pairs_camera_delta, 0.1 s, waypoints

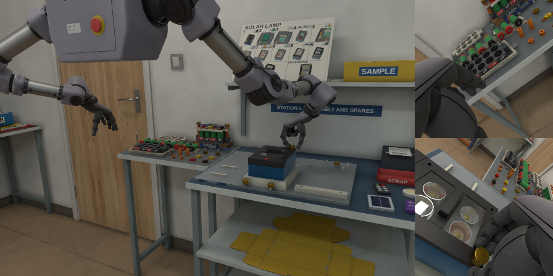R 336 28 1227, 4 97 24, -86 -9 50, 24, tips 15 27 124, 22 67 125, 5 66 126, -11 40 66, -27 38 59. L -447 -33 1362, 3 97 24, -48 22 -85, 96, tips 15 12 123, 26 -105 124, 5 -106 125, -16 -106 122, -40 -102 103. Base. Camera 451, -3 -97 -23

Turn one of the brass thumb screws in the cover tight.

R: position x=-2 y=-2 z=+0 rotation rx=-1.2 ry=-19.6 rz=-4.8 grip=-8 thumb thumb_x=+0 thumb_y=+6 thumb_z=+0 index index_x=+0 index_y=-3 index_z=+0 middle middle_x=+0 middle_y=-1 middle_z=+0 ring ring_x=+0 ring_y=+0 ring_z=+0 little little_x=+0 little_y=+0 little_z=+0 | L: position x=+0 y=+0 z=-1 rotation rx=-0.1 ry=+0.0 rz=+0.0 thumb thumb_x=+0 thumb_y=+0 thumb_z=+0 | base forward=+0 left=+0 turn_left=+0.0
